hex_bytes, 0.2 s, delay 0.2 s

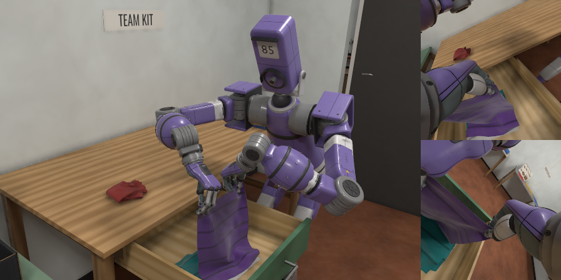R -3 568 936, -16 97 -21, 81 1 -59, 0, tips 18 41 125, 21 50 126, 7 46 124, -12 47 122. L 111 583 1094, 21 97 14, 80 -9 -60, 0, tips 14 -49 124, 23 -55 126, 5 -52 128, -13 -47 122. Base. Camera 1491, 1 35 94, 100 -3 0

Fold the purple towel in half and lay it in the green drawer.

825774885800800800FFF8008008008008008008008008008008008007DF766879800800800FFF800800800800800800800800800800800800800800800
